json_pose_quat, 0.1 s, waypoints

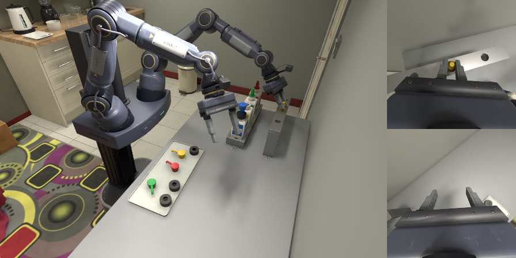R 611 -220 266, 50 -36 -79, -58 -81 0, 72. L 736 204 167, 58 -21 -78, -34 -94 0, 15. Base. Camera 766 -763 722, -35 71 -62, 90 44 0
{"right": {"position": [0.611, -0.220, 0.266], "rotation": [0.101, 0.900, -0.289, 0.311], "gripper": 0.072}, "left": {"position": [0.736, 0.204, 0.167], "rotation": [0.055, 0.931, -0.163, 0.323], "gripper": 0.015}, "base": [0.000, 0.000, 0.000]}

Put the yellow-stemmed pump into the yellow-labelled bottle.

{"right": {"rotation": [0.102, 0.900, -0.288, 0.312]}, "left": {"position": [0.735, 0.205, 0.185], "rotation": [0.056, 0.931, -0.159, 0.323], "gripper": 0.000}, "base": [0.000, 0.000, -0.001]}
